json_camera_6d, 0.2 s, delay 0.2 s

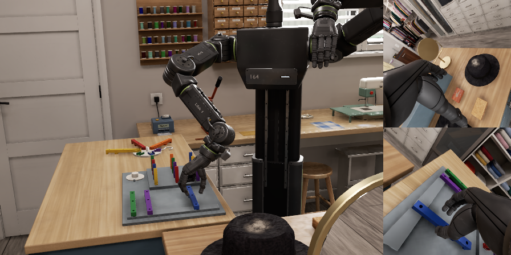R 7 201 1267, 3 97 24, -99 7 -15, 30, tips 13 18 105, 20 61 105, 6 61 105, -8 34 56, -18 33 50. L 337 -175 1073, 4 97 25, 33 -24 91, 81, tips 13 10 103, 18 -89 104, 3 -90 105, -11 -90 102, -24 -88 86. Base. Camera 557, -4 -97 -24
{"right": {"position": [0.007, 0.201, 1.267], "rotation": [0.166, 0.235, -0.958, -0.986, 0.072, -0.153], "gripper": 0.030, "thumb": [0.013, 0.018, 0.105], "index": [0.020, 0.061, 0.105], "middle": [0.006, 0.061, 0.105], "ring": [-0.008, 0.034, 0.056], "little": [-0.018, 0.033, 0.050]}, "left": {"position": [0.337, -0.175, 1.073], "rotation": [-0.943, -0.049, 0.329, 0.331, -0.243, 0.912], "gripper": 0.081, "thumb": [0.013, 0.010, 0.103], "index": [0.018, -0.089, 0.104], "middle": [0.003, -0.090, 0.105], "ring": [-0.011, -0.090, 0.102], "little": [-0.024, -0.088, 0.086]}, "base": [0.000, 0.000, 0.000]}

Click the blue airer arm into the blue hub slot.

{"right": {"position": [0.005, 0.201, 1.268], "rotation": [0.167, 0.234, -0.958, -0.985, 0.072, -0.154], "gripper": 0.031, "thumb": [0.013, 0.018, 0.105], "index": [0.021, 0.061, 0.105], "middle": [0.006, 0.061, 0.105], "ring": [-0.008, 0.034, 0.056], "little": [-0.017, 0.033, 0.050]}, "left": {"position": [0.337, -0.175, 1.072], "rotation": [-0.943, -0.048, 0.330, 0.331, -0.243, 0.912], "gripper": 0.081, "thumb": [0.013, 0.010, 0.103], "index": [0.018, -0.089, 0.104], "middle": [0.003, -0.090, 0.105], "ring": [-0.011, -0.090, 0.102], "little": [-0.024, -0.088, 0.086]}, "base": [0.000, 0.000, 0.000]}
